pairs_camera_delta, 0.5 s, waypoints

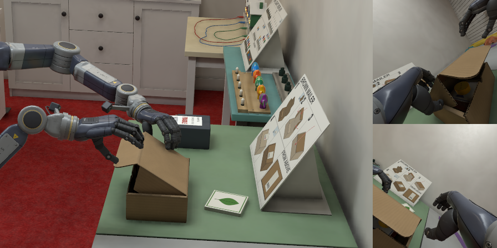R -146 62 1518, 59 70 41, 80 -59 -14, 60, tips 15 9 124, 21 84 125, 4 84 125, -12 85 122, -28 87 109. L -67 70 1758, 29 93 -24, -60 37 71, 42, tips 16 -19 124, 21 -76 125, 4 -75 125, -13 -70 122, -28 -72 109. Base. Camera 841, 5 -92 -38

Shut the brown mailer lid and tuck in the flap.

R: position x=-17 y=-45 z=+74 rotation rx=-2.2 ry=+9.3 rz=+3.2 grip=-1 thumb thumb_x=+0 thumb_y=+0 thumb_z=+0 middle middle_x=+0 middle_y=+0 middle_z=-1 ring ring_x=+0 ring_y=+0 ring_z=+0 little little_x=+0 little_y=+0 little_z=+0 | L: position x=+1 y=+2 z=+1 rotation rx=+0.1 ry=-0.1 rz=-0.1 grip=-1 thumb thumb_x=+0 thumb_y=+0 thumb_z=+1 index index_x=+0 index_y=+2 index_z=+0 middle middle_x=+0 middle_y=+0 middle_z=+0 ring ring_x=+0 ring_y=+0 ring_z=+0 little little_x=+0 little_y=+0 little_z=+0 | base forward=-1 left=-1 turn_left=+0.0
